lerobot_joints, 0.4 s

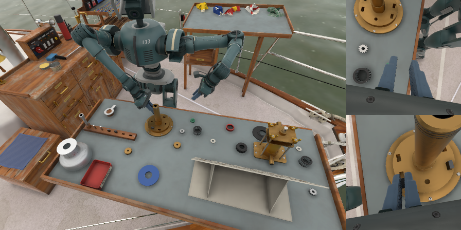R joints 123 -10 -136 106 -24 5 -38, 347 142 968, 0 55 -84, 100 0 1, 7. L joints 68 105 -67 117 -51 82 -80, 289 370 1072, -1 -55 -83, -100 1 0, 22. Torso joints 445. Base. Camera 998 475 1724, -63 -21 -75, -26 96 -5
{"right_j1.pos": 123.1, "right_j2.pos": -10.1, "right_j3.pos": -136.3, "right_j4.pos": 105.8, "right_j5.pos": -23.9, "right_j6.pos": 5.3, "right_j7.pos": -37.6, "right_grip.pos": 6, "left_j1.pos": 67.5, "left_j2.pos": 105.2, "left_j3.pos": -67.1, "left_j4.pos": 117.0, "left_j5.pos": -51.1, "left_j6.pos": 82.1, "left_j7.pos": -80.4, "left_grip.pos": 20, "t1.pos": 445.0, "forward.pos": 0.0, "left.pos": 0.0, "turn_left.pos": 0.0}

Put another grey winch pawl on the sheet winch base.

{"right_j1.pos": 121.3, "right_j2.pos": -14.2, "right_j3.pos": -136.9, "right_j4.pos": 103.5, "right_j5.pos": -23.3, "right_j6.pos": 3.1, "right_j7.pos": -36.7, "right_grip.pos": 0, "left_j1.pos": 67.5, "left_j2.pos": 105.2, "left_j3.pos": -67.1, "left_j4.pos": 117.0, "left_j5.pos": -51.1, "left_j6.pos": 82.0, "left_j7.pos": -80.4, "left_grip.pos": 20, "t1.pos": 445.1, "forward.pos": 0.0, "left.pos": 0.0, "turn_left.pos": 0.0}
